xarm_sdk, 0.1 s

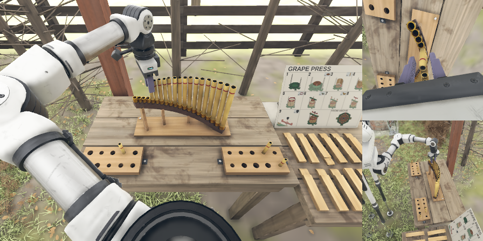R 760 115 241, 1 0 -100, 91 41 1, 31. Base. Head 0 49. Camera 248 0 630, 66 0 -75, 0 -100 0
arm.set_servo_cartesian([760.2, 115.1, 241.4, 179.7, 0.3, 114.0])
arm.set_gripper_position(241)
base.move(0.0, 0.0, 0.0)
head.move(-0.1, 48.8)

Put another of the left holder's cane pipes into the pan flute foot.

arm.set_servo_cartesian([760.1, 115.1, 241.8, 179.8, 0.3, 114.0])
arm.set_gripper_position(266)
